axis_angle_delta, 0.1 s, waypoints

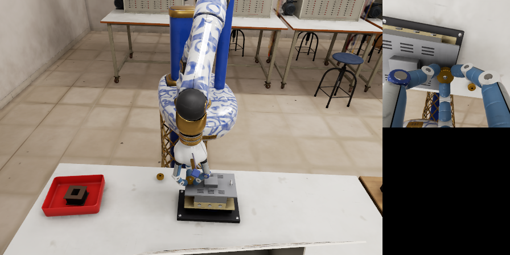R 503 -94 127, 0 1 -100, -54 -84 0, 20, tips 0 -18 146, 14 8 146, -17 7 146. Base. Camera 1026 -203 703, -79 16 -59, 18 98 3

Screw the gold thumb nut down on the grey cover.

position: -0.1 -0.1 0.0; rotation: -0.01 0.01 -1.00 42.2; gripper: 0.5; thumb: 0.0 1.4 -0.7; index: -1.6 -0.8 -0.9; middle: 1.6 -0.7 -0.9
base: -0.1 0.1 0.0
